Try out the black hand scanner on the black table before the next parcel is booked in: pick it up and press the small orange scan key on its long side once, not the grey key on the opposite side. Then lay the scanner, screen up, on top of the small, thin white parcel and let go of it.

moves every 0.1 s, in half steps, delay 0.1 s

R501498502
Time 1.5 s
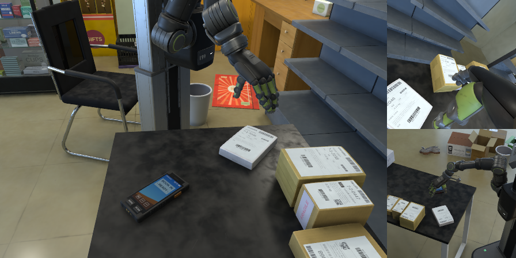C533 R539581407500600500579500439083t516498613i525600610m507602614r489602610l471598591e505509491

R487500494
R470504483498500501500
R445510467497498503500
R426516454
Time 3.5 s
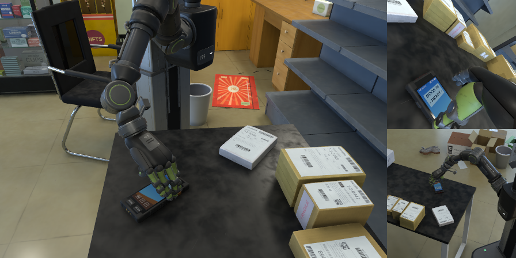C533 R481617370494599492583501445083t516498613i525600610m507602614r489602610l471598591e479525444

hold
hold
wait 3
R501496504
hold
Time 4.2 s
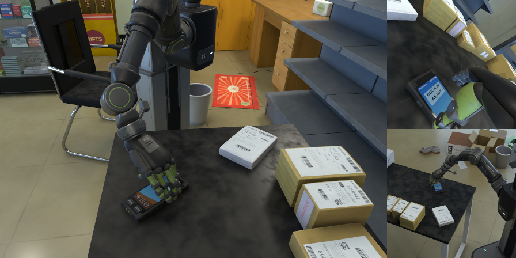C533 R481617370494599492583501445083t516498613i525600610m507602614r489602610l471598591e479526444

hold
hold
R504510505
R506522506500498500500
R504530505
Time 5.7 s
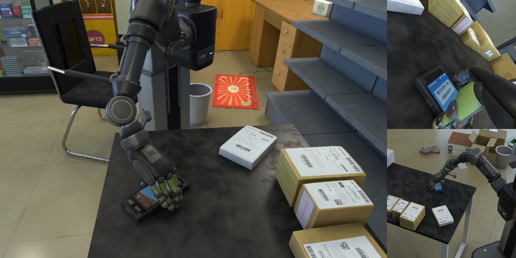C533 R481625371494599492584501445083t516498613i525600610m507602614r489602610l471598591e476529441

Rt501508501i501509496m501483502r500482504
Rt499494499i501508495m500482499r499482503
Rt500507500i501508496m499482499r497482502
Rt502518499m499486499r496482500
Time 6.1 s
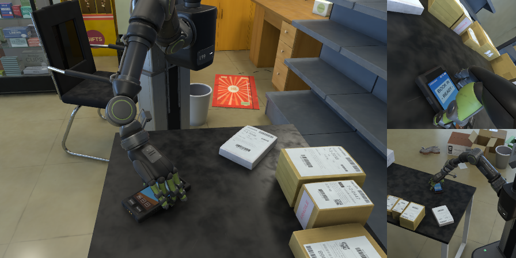C533 R481625371494599492584501445081t517501613i526610605m507586616r488584614l471598591e476529441

Rt503523500m499493500r497482499
Rt501522500m500494500r498482498
Rt499520500r499482498
Rt497519500r500482497
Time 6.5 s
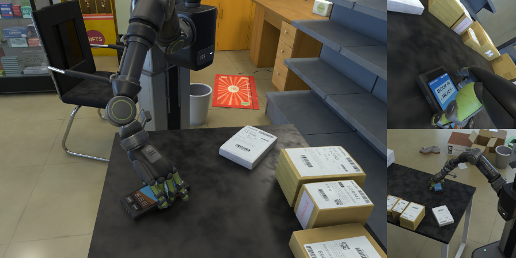C533 R481625371494599492584501445082t520502613i527615602m505585616r483578614l471598591e476529441

Rm502495500
hold
hold
R501484502
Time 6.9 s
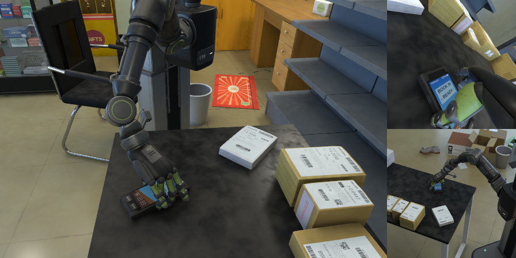C533 R481625371494599492584501445083t521501613i527615602m504585616r480575614l470598591e476529441

R501466502
R501442502
R501430504
R501430502e523476522
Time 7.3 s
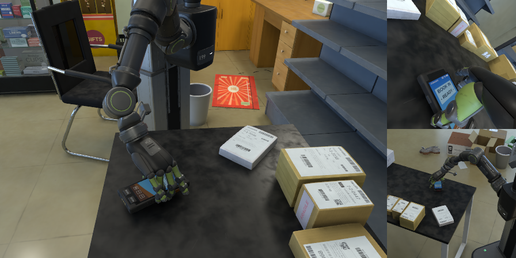C533 R481618371494599492584501445083t521501613i527615602m505585616r480574614l470598591e478526443

R501442502
R501464502
R501484502
hold
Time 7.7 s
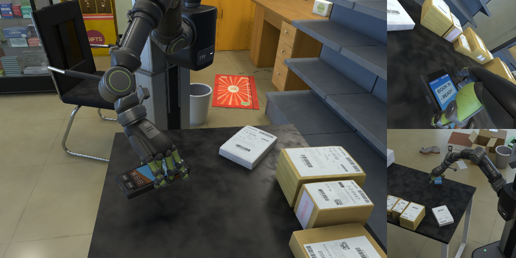C533 R481609371494599492584501445083t521501613i527615602m505585616r480574614l470598591e481522447

hold
Ri499492505
hold
Ri501491505
Ri503488505
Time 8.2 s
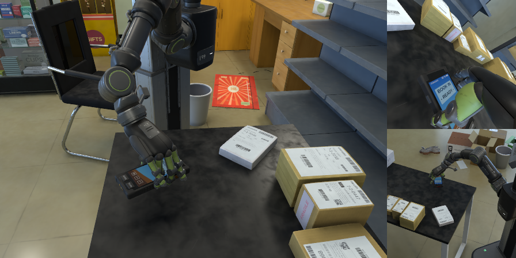C533 R481609371494599492584501445079t521501613i526608606m505585616r480574614l470598591e481522447

Ri503483506
Ri501483505
Ri499483503
R501496502i499483502m501494499
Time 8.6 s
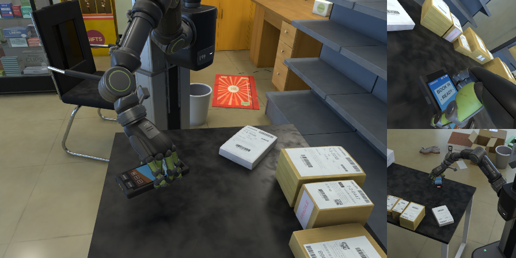C533 R481609371494599492584501445073t521500613i529595611m505584616r480574614l470598591e481522447

Rt498522500i500483502m500492499r503487498
Rt499524500i500483501m500491499
Ri499483501m500490499r502489498
hold
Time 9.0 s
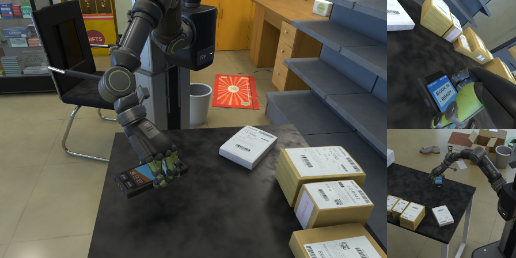C533 R481609371494599492584501445072t520498613i530590612m505582616r480572614l470598591e481522447

hold
Ri501512497r502488498
Ri501510497r502487497
Ri501507497
Rt496523500i501507497
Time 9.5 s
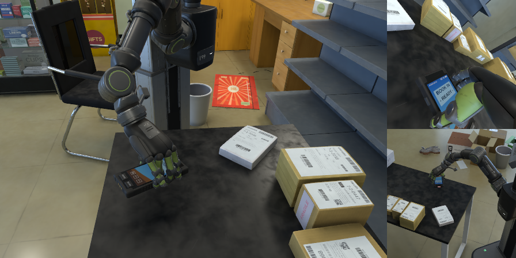C533 R481609371494599492584501445074t521498613i530595611m505582616r479572614l470598591e481522447

Rt495522500i502510496
Rt494522500i502513494
hold
hold
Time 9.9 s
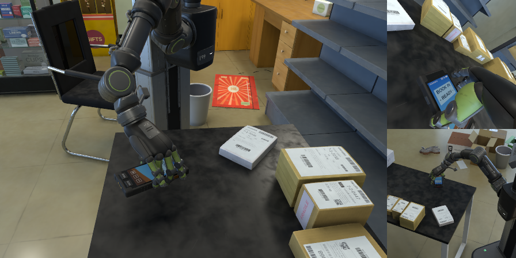C533 R481609371494599492584501445078t522499613i532605607m504582616r479571613l469598591e481522447

hold
R519494517500494500500
R542492534500488500500
R566490553501482502500
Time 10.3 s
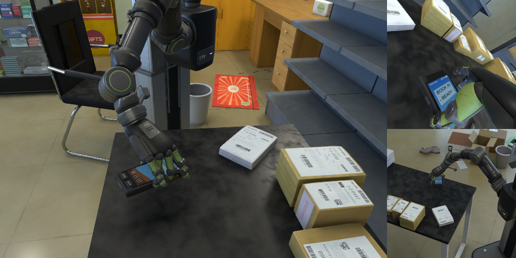C533 R481609371494599492584501445082t521499613i533612603m504582616r478571613l469598591e481521448

R579490565501480502500e529470539
R587490571500476500500e529472540
R590490572500474500500e528474541
R590492572500476500500e525478540
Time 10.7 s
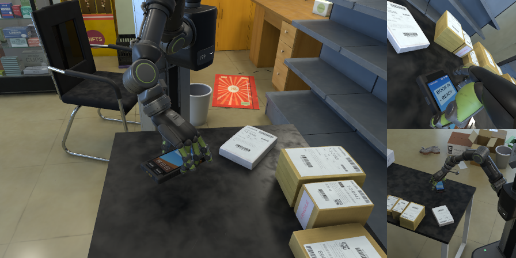C533 R497607383495599491591501458082t521499613i533612603m504582616r478571613l469598591e486516455

R590494572500476500500e522480539
R590496574500474500500e535486538
R588498573500474500500e545492537
R587504571502476499500e542496534
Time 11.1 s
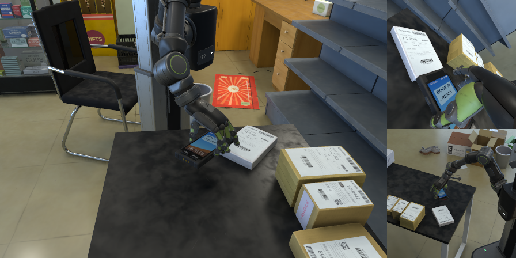C533 R515606397496599490597501475082t521499613i533612603m504582616r478571613l469598591e491511464

R587508571502476499500e530498530
R587514571500476500500e523500522
R584518568499476498500e521502516
R572522559499484498500
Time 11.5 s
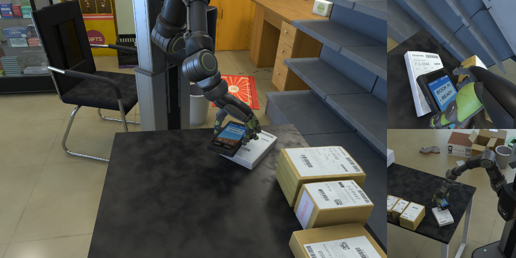C533 R532609411498599490600502491082t521499613i533612603m504582616r478571613l469598591e499511470

R558526549500490500500
R540524534
R527520522
R513510512
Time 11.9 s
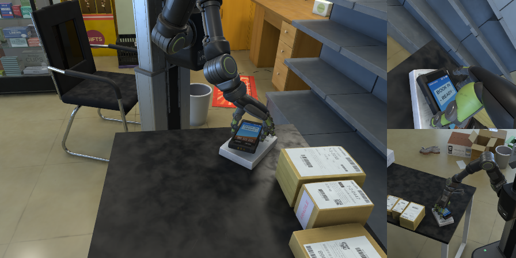C533 R544613420498599489600502499082t521499613i533612603m504582616r478571613l469598591e502512471

hold
hold
hold
R501498502
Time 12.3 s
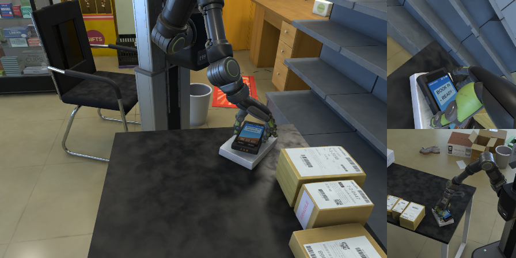C533 R546616422499599489600501500082t521499613i533612603m504582616r478571613l469598591e502512470

R501500502
R501502502
R501504502
R501504502
R501506502
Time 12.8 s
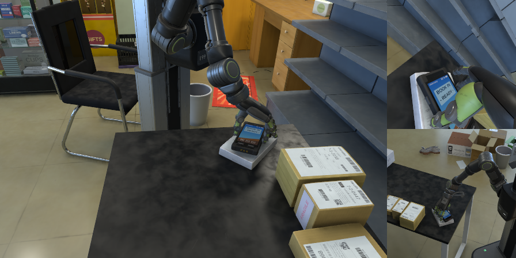C533 R546617422499599489600501500082t521499613i533612603m504582616r478571613l469598591e502512469

R501508502
R499508503
R499508503
R499496503
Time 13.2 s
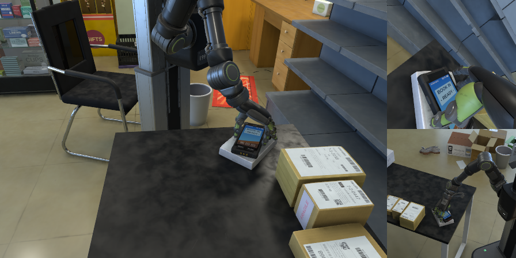C533 R546618422499599490600501500082t521499613i533612603m504582616r478571614l469598591e502513468

hold
hold
R501498502
hold
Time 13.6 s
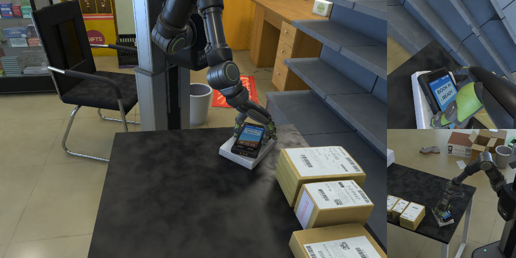C533 R546618422499599490600501500082t521499613i533612603m504582616r478571614l469598591e502513468

hold
Rt490492498m499510500r497511500
Rm499518499r498508501
Rt491486496i498500500m500518499r500518499
Rt497491497m500518497r502519498
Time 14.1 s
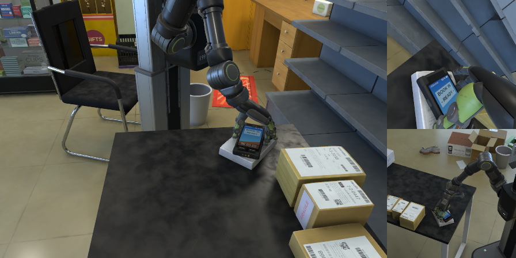C533 R546618422499599489600501500083t513493611i533612603m503594616r477579614l469598590e502513468

R501500502t499499500i496500501m502512497r505519497
Rt500505501i496500501m502506498r506518495
Rm502501499r506512496
Rt501504501i498499500r505508497
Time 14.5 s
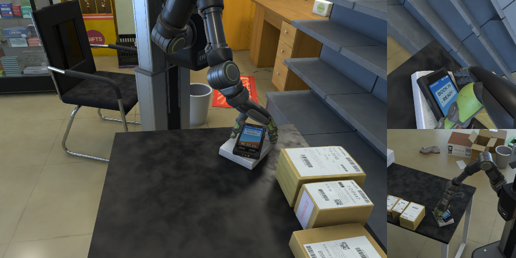C533 R546618422499599489600501500083t511490610i528613604m505608613r483600611l470598591e502513468

Ri498500500m501499500
hold
hold
R499474503r501500500
R499446503
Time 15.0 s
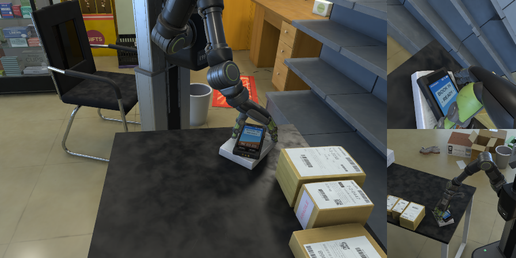C533 R546618422499599489600501500083t512492611i526612604m506607613r487606608l471598591e502513468

R501414502
R501398504e499478575
R501402502e501484568
R501422502e499492549
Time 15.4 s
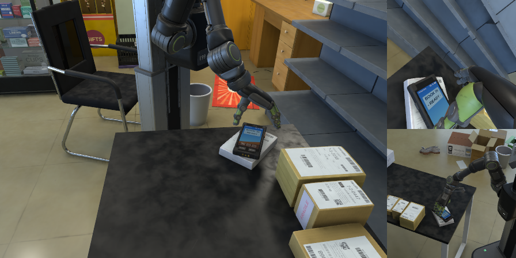C533 R546604422499599489600501499083t512492611i526612604m506607613r488606608l471598591e501509479

R501454502e499496526
Re499500509
hold
hold
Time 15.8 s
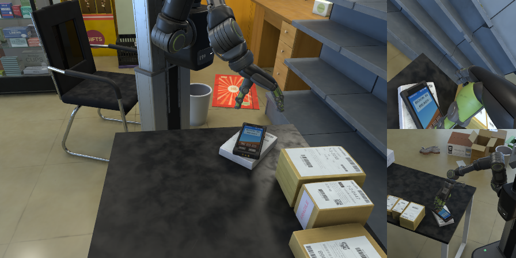C533 R546593422499599489600501499083t512492611i526612604m506607613r488606608l471598591e501508486

hold
hold
hold
R501500502
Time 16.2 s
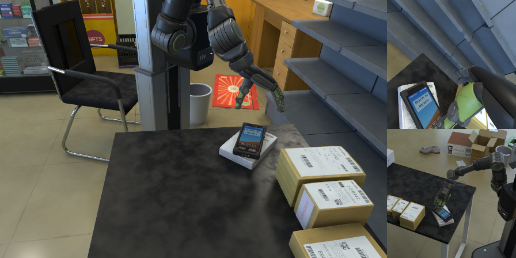C533 R546593422499599489600501500083t512493611i526612604m506607613r488606608l471598591e501508486

hold
hold
hold
hold
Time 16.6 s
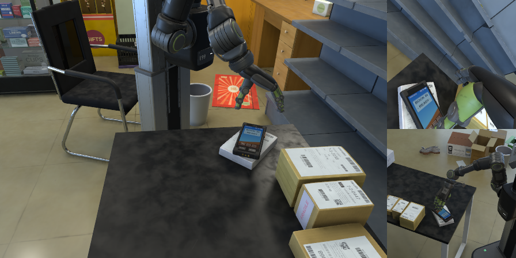C533 R546593422499599489600501500083t512493611i526612604m506607613r488606608l471598591e501508485

done
